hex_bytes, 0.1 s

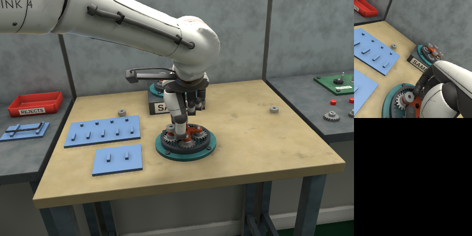R -20 395 676, -1 100 3, -11 -3 99, 15, tips 25 40 155, 24 93 156, 9 62 106, -14 57 93, -30 56 84. Base. Camera 1289, -3 47 88, 100 6 0

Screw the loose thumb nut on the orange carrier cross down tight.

85A802800800800800E2E8008008008008008008008008008008008008008008007FC7FD7FD
